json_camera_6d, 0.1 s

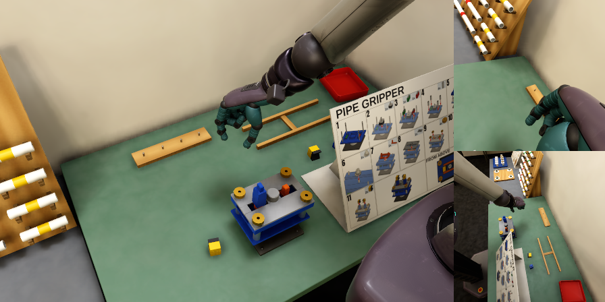R 19 -26 817, -10 80 60, -91 -32 28, 21, tips 15 22 124, 16 72 125, 6 44 74, -10 40 66, -21 39 59. Camera 807, 0 -68 -73
{"arm": {"position": [0.019, -0.026, 0.817], "rotation": [-0.412, 0.514, -0.752, -0.906, -0.321, 0.277], "gripper": 0.021, "thumb": [0.015, 0.022, 0.124], "index": [0.016, 0.072, 0.125], "middle": [0.006, 0.044, 0.074], "ring": [-0.010, 0.040, 0.066], "little": [-0.021, 0.039, 0.059]}}

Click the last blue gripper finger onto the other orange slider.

{"arm": {"position": [0.013, -0.047, 0.831], "rotation": [-0.630, 0.426, -0.649, -0.767, -0.475, 0.432], "gripper": 0.021, "thumb": [0.015, 0.022, 0.124], "index": [0.015, 0.072, 0.125], "middle": [0.006, 0.044, 0.074], "ring": [-0.010, 0.040, 0.065], "little": [-0.021, 0.039, 0.059]}}
